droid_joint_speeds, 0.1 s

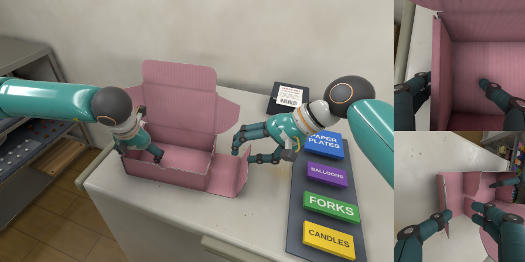R joints 86 65 -39 88 110 -82 -55, 565 -156 872, -4 61 -79, -7 79 61, 31, tips 0 -20 143, 12 28 146, -12 28 146. L joints 104 56 -69 113 -112 91 -9, 535 116 803, 31 8 -95, 4 -100 -7, 65, tips 0 42 145, 12 -41 147, -12 -41 146. Torso joints 347. Base. Camera 193 -158 1269, 70 24 -68, 32 -95 0

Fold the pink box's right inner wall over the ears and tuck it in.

[0.00, 0.00, 0.00, -0.01, 0.00, 0.00, 0.00, 0.65, 0.000, -0.023, 0.001, 0.000, 0.000, 0.000, 0.000, 0.000, 0.000, 0.00, 0.00, 0.00, -0.01, 0.00, 0.00, 0.00, 0.40, 0.000, 0.000, 0.000, 0.000, 0.000, 0.000, 0.000, 0.000, 0.000, 0.000, 0.000, 0.000, 0.00]
